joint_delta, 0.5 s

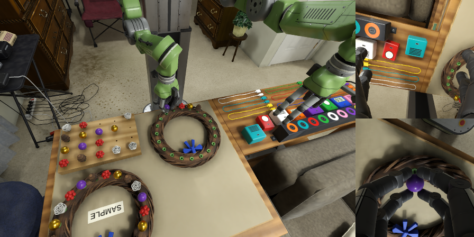R joints -10 -25 47 89 124 143 19, 401 -139 98, 0 0 -100, -43 90 0, 5, tips 19 -10 146, 18 10 147, -18 11 146, -18 -10 147. L joints 3 32 50 26 126 140 -136, 643 228 257, 0 0 -100, 19 -98 0, 126, tips 18 74 147, 18 -74 147, -18 -74 147, -18 74 147. Torso joints 807. Base. Camera 833 -258 627, -54 22 -81, 30 95 6

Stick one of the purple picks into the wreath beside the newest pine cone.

R500504490500508490508495t500505498i500491497m500492497r500509497 L500501499500500500500500 B500500500
